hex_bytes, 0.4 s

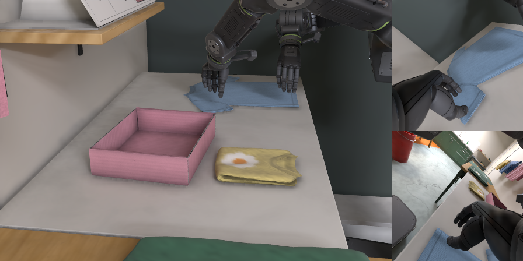R 276 368 1271, 0 100 -1, -18 -1 -98, 28, tips 13 19 105, 18 59 105, 3 60 105, -11 60 102, -23 61 91. L 63 368 1238, -1 100 9, 15 9 -98, 28, tips 12 -19 104, 17 -60 105, 4 -60 105, -10 -60 103, -23 -62 91. Base. Camera 429, 0 37 93, 100 1 0

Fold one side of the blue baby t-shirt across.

8087C59558A48037D3A538008008008008008008008008008008008008008008007DE7E695B7917ED7BAA70800800800800800800800800800800800800800800800800800800
